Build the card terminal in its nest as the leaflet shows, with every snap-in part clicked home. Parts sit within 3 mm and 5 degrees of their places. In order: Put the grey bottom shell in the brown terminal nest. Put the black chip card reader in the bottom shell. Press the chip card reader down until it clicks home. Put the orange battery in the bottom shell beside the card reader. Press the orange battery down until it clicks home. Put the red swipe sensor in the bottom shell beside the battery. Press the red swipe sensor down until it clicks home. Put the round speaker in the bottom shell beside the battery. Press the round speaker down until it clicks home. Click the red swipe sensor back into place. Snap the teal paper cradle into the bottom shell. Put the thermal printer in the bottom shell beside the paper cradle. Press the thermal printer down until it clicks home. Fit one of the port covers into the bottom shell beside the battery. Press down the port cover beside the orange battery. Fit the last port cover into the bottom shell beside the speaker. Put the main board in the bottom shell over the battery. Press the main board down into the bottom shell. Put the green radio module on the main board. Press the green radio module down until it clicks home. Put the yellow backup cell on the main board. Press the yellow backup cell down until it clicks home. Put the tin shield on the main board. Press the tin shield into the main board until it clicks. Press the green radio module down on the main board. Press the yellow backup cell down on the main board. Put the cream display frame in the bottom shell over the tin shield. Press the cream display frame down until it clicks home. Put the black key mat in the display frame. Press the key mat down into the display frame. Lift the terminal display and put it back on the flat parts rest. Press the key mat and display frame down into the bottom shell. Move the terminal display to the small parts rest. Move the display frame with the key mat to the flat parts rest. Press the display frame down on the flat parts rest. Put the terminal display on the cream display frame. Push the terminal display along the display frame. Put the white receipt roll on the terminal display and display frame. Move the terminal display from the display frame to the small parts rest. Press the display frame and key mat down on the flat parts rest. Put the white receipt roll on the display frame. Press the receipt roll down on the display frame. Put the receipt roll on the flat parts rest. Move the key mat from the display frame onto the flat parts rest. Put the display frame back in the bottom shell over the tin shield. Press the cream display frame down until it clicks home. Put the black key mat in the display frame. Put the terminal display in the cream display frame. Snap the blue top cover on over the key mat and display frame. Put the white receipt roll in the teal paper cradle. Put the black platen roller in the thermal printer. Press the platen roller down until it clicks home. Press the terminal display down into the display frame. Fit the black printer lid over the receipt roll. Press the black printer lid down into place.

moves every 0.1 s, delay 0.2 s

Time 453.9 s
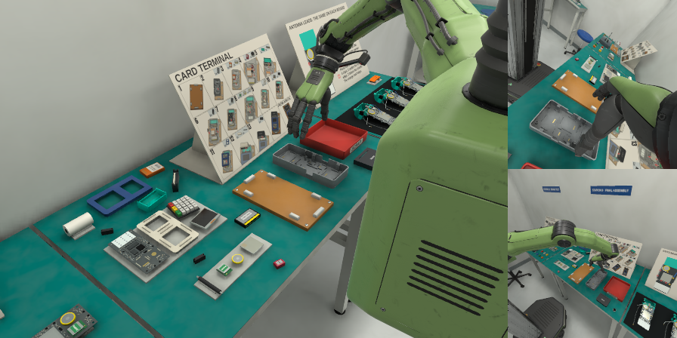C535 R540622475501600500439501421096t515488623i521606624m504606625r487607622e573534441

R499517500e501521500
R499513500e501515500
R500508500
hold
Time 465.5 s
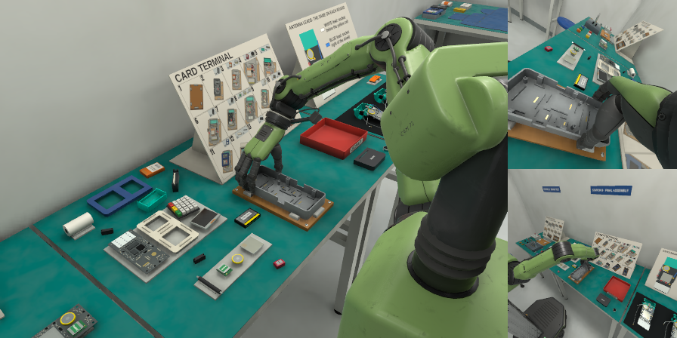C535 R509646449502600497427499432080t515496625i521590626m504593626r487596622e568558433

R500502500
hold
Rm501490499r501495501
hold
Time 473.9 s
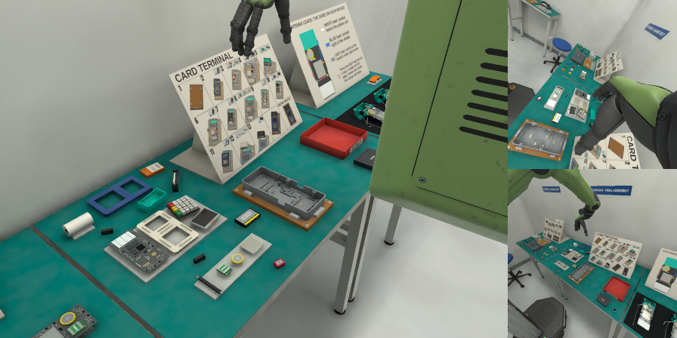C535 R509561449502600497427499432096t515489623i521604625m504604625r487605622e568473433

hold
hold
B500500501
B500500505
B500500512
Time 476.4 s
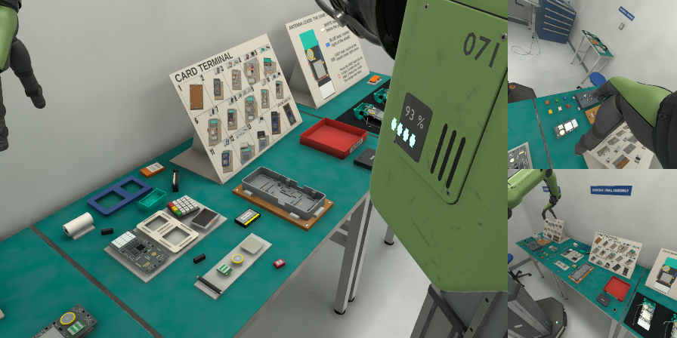C535 R424561363504600500504499400096t515489623i521604625m504604625r487605622e478472400

B501499580
B501499577
B501499572
B501499568
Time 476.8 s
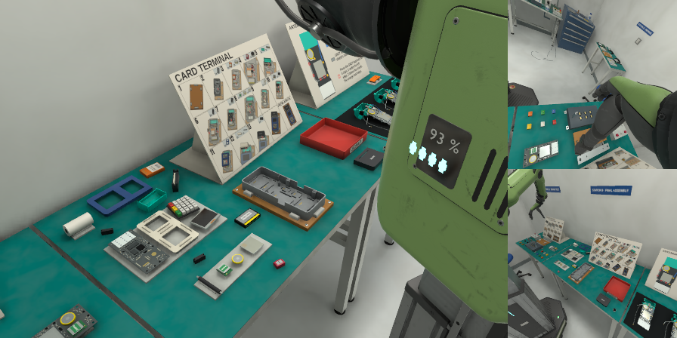C535 R416561330504600500527499404096t515489623i521604625m504604625r487605622e459473378

B501499562
B501499557
B500499551
B500499544
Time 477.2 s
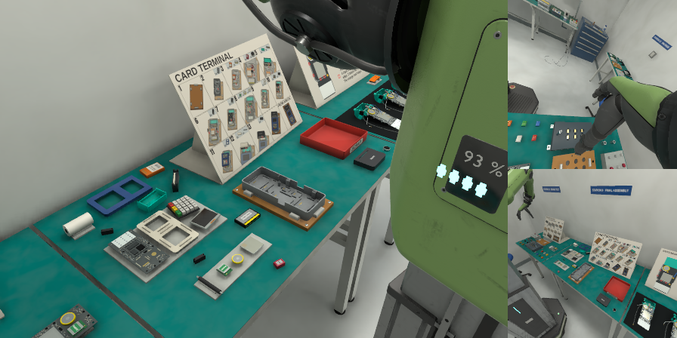C535 R415561302503600501545499411096t515489623i521604625m504604625r487605622e448473357

B501499536
R500500501 B501499529
R499500501 B501499523
B500499515
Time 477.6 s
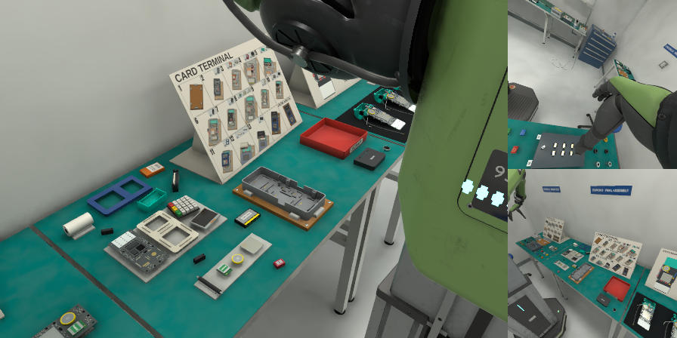C535 R418561285503600501555499417096t515489623i521604625m504604625r487605622e444473342

B500499506
B497499500
B490499496
B479499492
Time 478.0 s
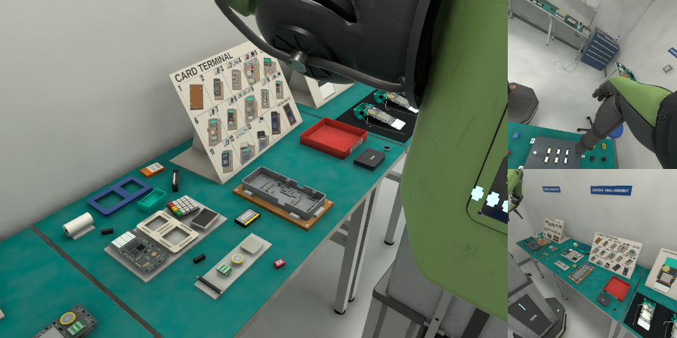C535 R419561279503600502559499419096t515489623i521604625m504604625r487605622e442473336

B469500486
B461500479
R502498504 B453501476
B446502474
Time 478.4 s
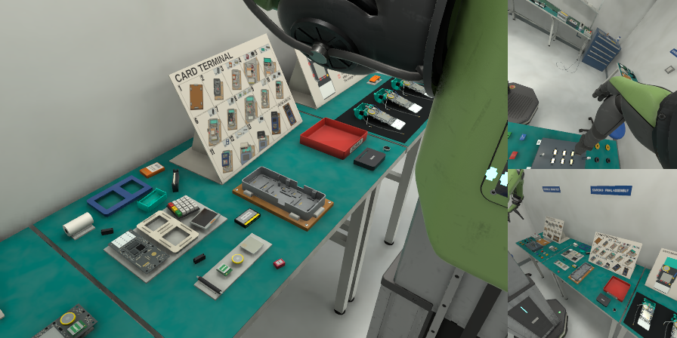C535 R425561286503600502559499419096t515489623i521604625m504604625r487605622e447473342

B439502473
B434503475
B430503474
B429503475
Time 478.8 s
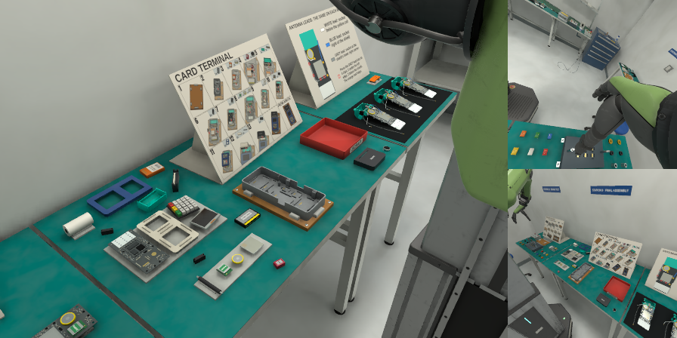C535 R438561311504600501555499416096t515489623i521604625m504604625r487605622e462473363

B427503477
B427504477
B429504479
B432503483
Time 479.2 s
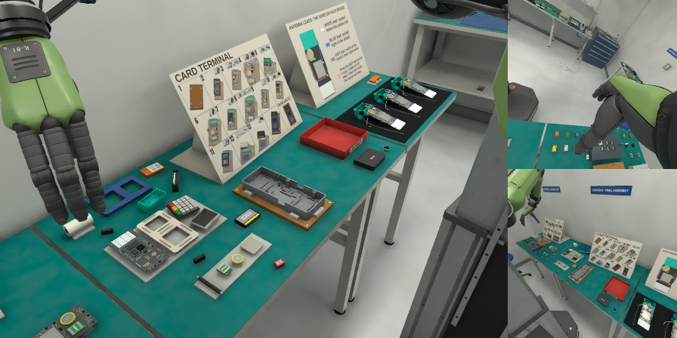C535 R458561342503600501549499413096t515489623i521604625m504604625r487605622e485473392

R501500499 B436503486
B441503487
B448502489
B456502493
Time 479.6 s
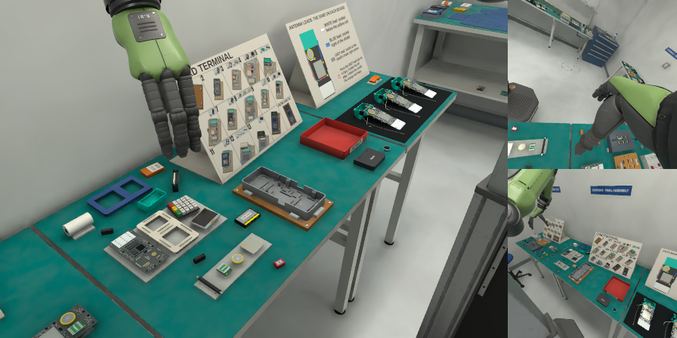C535 R479561369503600501544499410096t515489623i521604625m504604625r487605622e509473418

B464502494
B473502495
B483502499
B492501501
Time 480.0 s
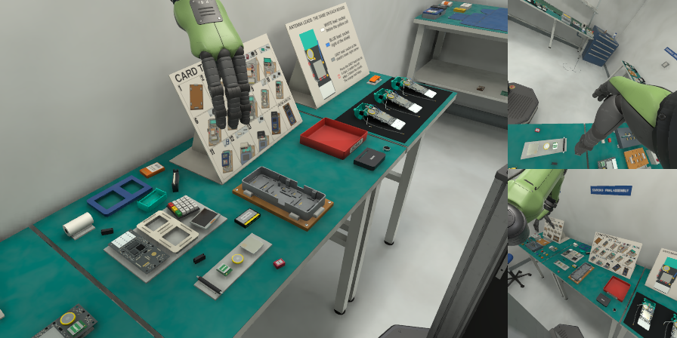C535 R493561385503600500541499409096t515489623i521604625m504604625r487605622e526473434

hold
hold
hold
hold
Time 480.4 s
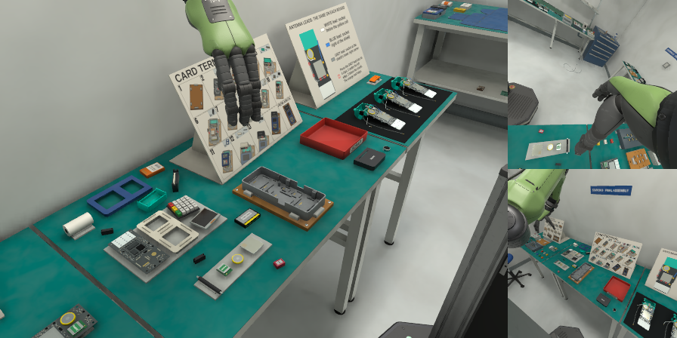C535 R495561385503600501541499409096t515489623i521604625m504604625r487605622e529473437

hold
hold
hold
hold
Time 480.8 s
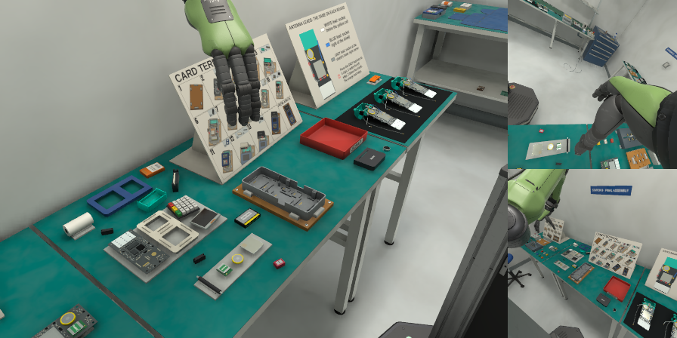C535 R495561386504600501541499409096t515489623i521604625m504604625r487605622e529473437

B500500500
Ri501501500r500493501
Rt500499500m501501500r500467497
Ri502501500m502502500r502440472
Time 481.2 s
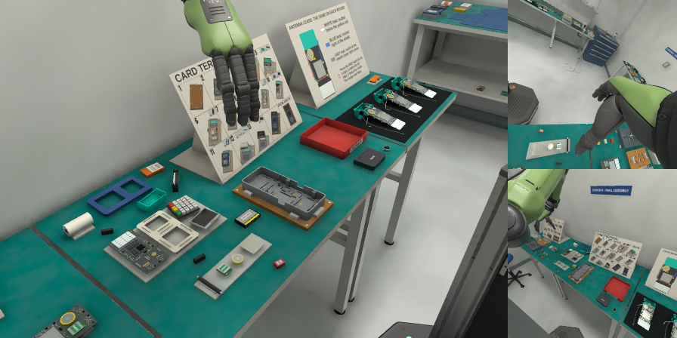C535 R495561386504600501541499409096t515489623i521604625m504604625r487605622e529473437

Rt500499500i502501500r503447453
Rr503475452
hold
hold
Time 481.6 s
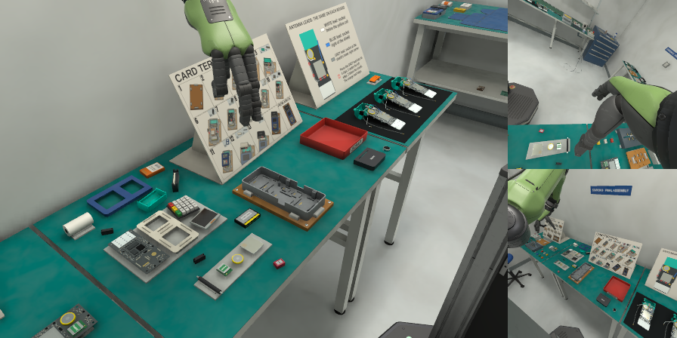C535 R495561386504600501541499409096t515488623i523605624m506606626r490541584e529473437

Rr500500497
R498501500499501501500t500505502i500498501
R494502501498504502500t500512503i500496501m500496500r500500498
R489504503496508503500t500504501i500498501m500498500r500500499
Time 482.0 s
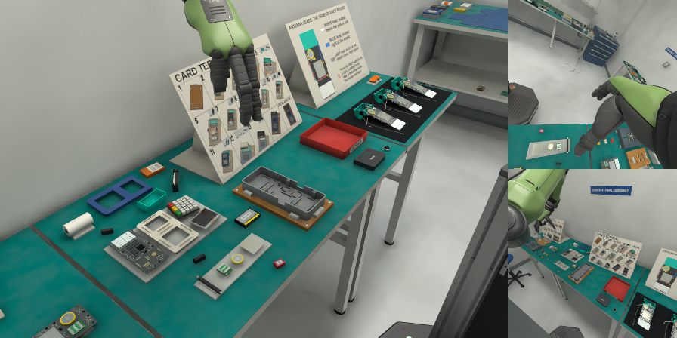C535 R495561386503600501541499409096t515488623i524605625m506606626r490540567e529473437

R484506505494511505500t500503500i500495500m500495500
R480507506493513507500t500507499i500489500m500489500r500500501
R479506506493514507500m500488500
R479506506493515507500t500506499i500490500m500488500
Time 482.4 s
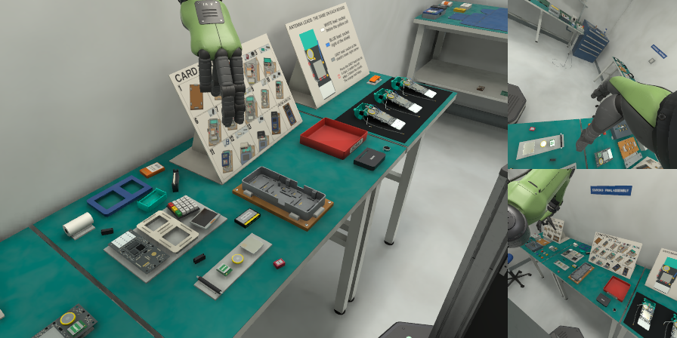C535 R490563387498600494529495405089t515495625i524598626m506601625r490540566e530475442

R480507507493515506500t500506499i500496500m501495500
R480507508493515506500t500510500i500491500m501491500
R480507509494515506500t500505500i500498500m500497500r500500499
R481507510494515505500t499500500m500498500
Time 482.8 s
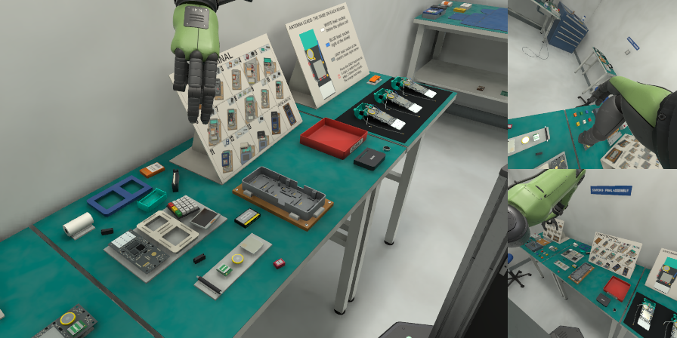C535 R481566389486598486509487401066t515506625i524587626m506588626r490540566e531482451

R482507511494516505500t500499500i500500499m500499500
R482507512493516505500t500511499i500493499m500493499r500500499
R483507513494516504500t500501500i500498500m500497500r500500501
R484507514494516504500t500503500i500497501m500497500r500500501
